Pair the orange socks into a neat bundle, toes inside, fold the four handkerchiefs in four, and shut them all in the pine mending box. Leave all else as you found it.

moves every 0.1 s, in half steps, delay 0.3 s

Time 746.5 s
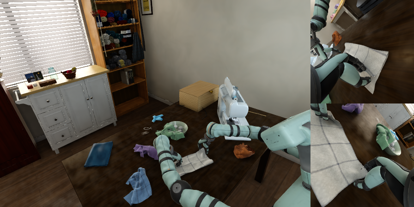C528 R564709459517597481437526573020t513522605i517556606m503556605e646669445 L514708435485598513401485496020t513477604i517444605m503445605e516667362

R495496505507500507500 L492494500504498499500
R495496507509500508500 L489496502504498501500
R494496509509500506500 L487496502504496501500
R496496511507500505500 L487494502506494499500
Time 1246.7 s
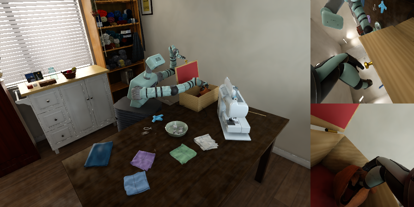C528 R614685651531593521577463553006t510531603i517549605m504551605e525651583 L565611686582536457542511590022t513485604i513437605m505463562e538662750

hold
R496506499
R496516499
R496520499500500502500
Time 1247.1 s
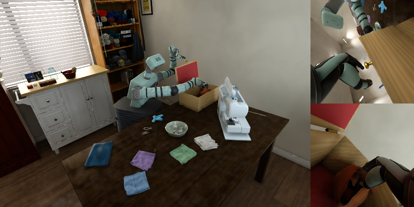C528 R614685651531593521576463553006t510531603i518549605m504551605e526651583 L565611686582536457542511590022t513485604i513437605m505463562e538662750

R494520497
R493518497497500504500
R489516494497500506500
R480512488495500507500
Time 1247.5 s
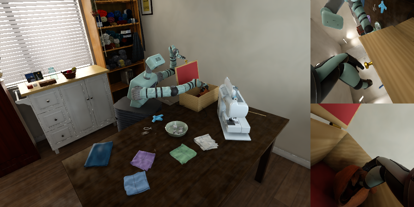C528 R614689651530593520577464553006t510531603i518549605m504551605e525653584 L565611686582537457542511590022t513485604i513437605m505463562e538662750

R475510481495500507500
R474508479495500507500
R473508481494500509500
R475508483494500509500e501492486
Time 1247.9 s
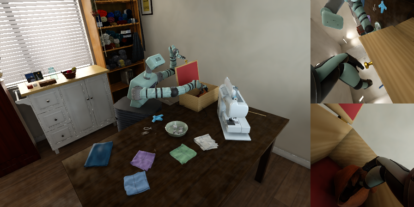C528 R612693650526595517578469554006t510531603i518549605m504551605e525655583 L565611686582536457543511590022t513485604i513437605m505463562e538662750

R477508483494500509500
R480506486494500509500
R482506486494500509500
R482504486495500507500
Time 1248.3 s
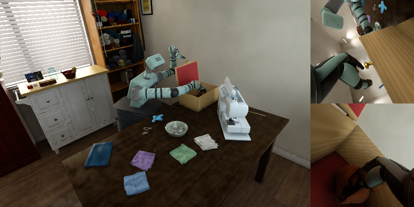C528 R607696646520597513580476555006t510531603i518549604m504551605e525653577 L565611686582536456543511590022t513485604i513437605m505463562e538662750

R483502491495500505500
R489500494
hold
hold
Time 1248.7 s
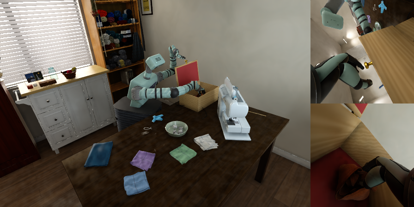C528 R603699643514599509581483556006t510531603i518549604m504551605e525652574 L565611686582536456543511590022t513485604i513437605m505463562e538662750

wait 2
R493498497500500502500
R489502494
R489504494498500502500
R487504491497500504500
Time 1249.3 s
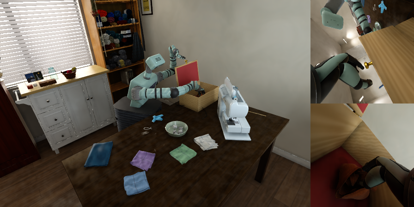C528 R603699642513599508581484556006t510531603i518549604m504551605e525652574 L565611686582536457542511590022t513485604i513437605m505463562e538662750

R487506493497500506500
R489508494497500506500
R489506494497500504500
R491506494497500504500
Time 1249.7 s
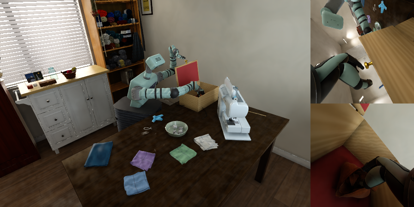C528 R601700641511599507582487556006t510531603i517549604m504551605e525652572 L565611686582536457542511590022t513485604i513437605m505463562e538662750

R493506497497500504500
R493504497497500504500
hold
R496498499
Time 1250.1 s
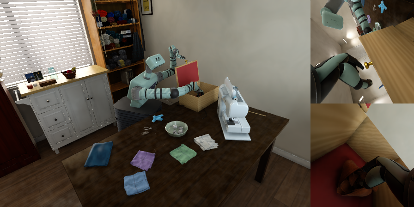C528 R599703640508600505582491557006t510531603i517549604m504551605e525652572 L565611686582536457542511590022t513485604i513437605m505463562e538662750

hold
hold
R500500502
R505502507
R506500509
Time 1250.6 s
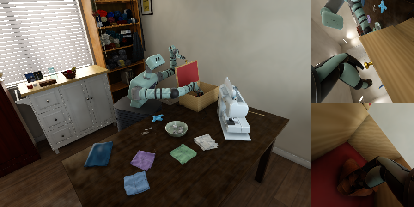C528 R599704640506600504582493557006t511531603i517549604m504551605e525653572 L565611686582536457542511590022t513485604i513437605m505463562e538662750

R508500510
R510500512
R510498512
R510496512500500498500
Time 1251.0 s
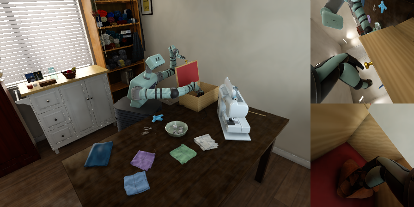C528 R600704641506600504582493557006t510531603i517549604m504550605e525654575 L565611686582536457542511590022t513485604i513437605m505463562e538662750

R510498510
R509498508
R505498507502500498500
R501496504
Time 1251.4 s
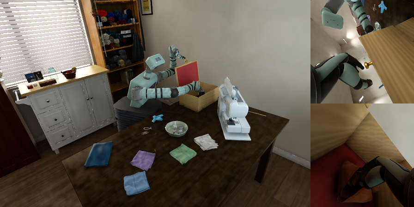C528 R603704644506600504582493557006t510531603i517549604m504550605e525655581 L565611686582537457542511590022t513485604i513437605m505463562e538662750

hold
hold
hold
hold
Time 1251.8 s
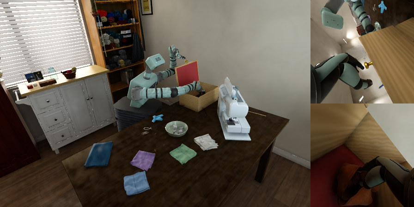C528 R605704646507600505582492557006t510531603i517549604m504550605e525656584 L565611686582536457542511590022t513485604i513437605m505463562e538662750

hold
R491498494
R488496489
R486496489498500500500
R486496489
R485494491500500502500
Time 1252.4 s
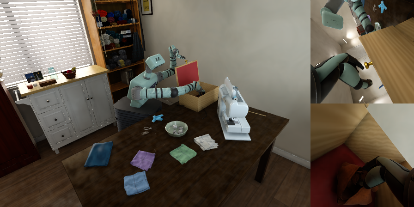C528 R604704645507600505582492557006t510531603i517549604m504550605e525656583 L565611686582536457543511590022t513485604i513437605m505463562e538662750

R485496491
R489496494
hold
hold
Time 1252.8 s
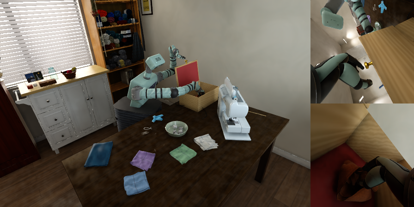C528 R602704643506600504582493557006t510531603i517549604m504550605e526655579 L565611686582536456543511590022t513485604i513437605m505463562e538662750

hold
Rt503511496i500494498m499496498
Rt503501500i500502500m499502500
Rt502489501i500510501m500509500
Rt502486501i500513501m500511500
Rt501485501i500512501m500511500
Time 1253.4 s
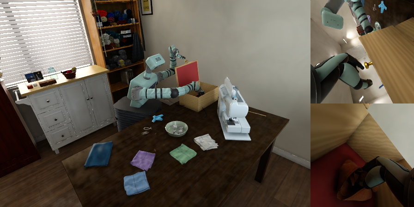C528 R601704642506600504582493557007t511531603i518549604m504551605e525654577 L565611686582536457542511590022t513485604i513437605m505463562e538662750

Rt500492500i500506500m500506500
Rt500497500i500501500m500502500
Rm500499500
Rm500499500
